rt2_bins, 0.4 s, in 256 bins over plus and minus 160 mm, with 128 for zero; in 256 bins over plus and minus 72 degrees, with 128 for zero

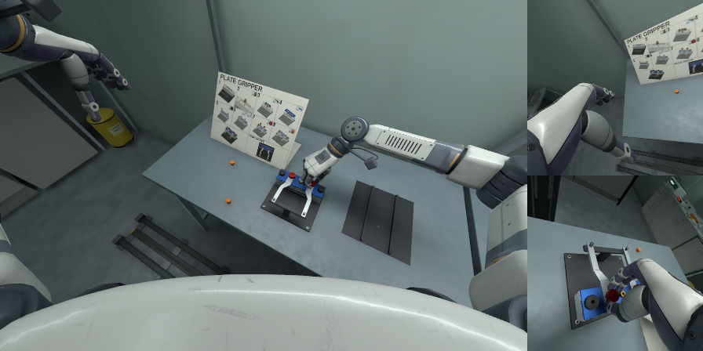R 468 -172 95, 0 -1 -100, -38 92 -1, 17, tips 14 31 124, 24 62 125, 6 63 125, -10 40 60, -21 40 54. L 472 336 413, 0 0 -100, -100 0 0, 96, tips 15 12 123, 21 -106 124, 4 -106 125, -13 -107 122, -28 -104 102. Camera 122 0 627, 58 1 -82, 1 -100 0

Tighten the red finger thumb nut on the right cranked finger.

0 129 128 128 128 128 61 249 128 128 128 128 128 128 128 128 128 128 128 127 128 129 127 128 128 128 128 128 128 0 128 128 128 128 128 128 128 128 128 128 128 128 128 128 128
